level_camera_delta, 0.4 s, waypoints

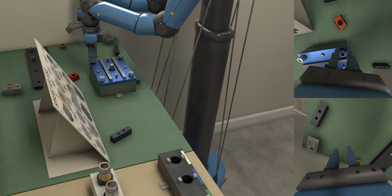R -244 760 1590, 0 100 0, -53 0 -85, 27. L -196 757 1354, 0 100 0, 0 0 100, 27. Base. Camera 1711, 2 58 82, 100 -4 0

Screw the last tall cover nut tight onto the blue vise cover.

R500500500 L500500500500405500500 B500500500
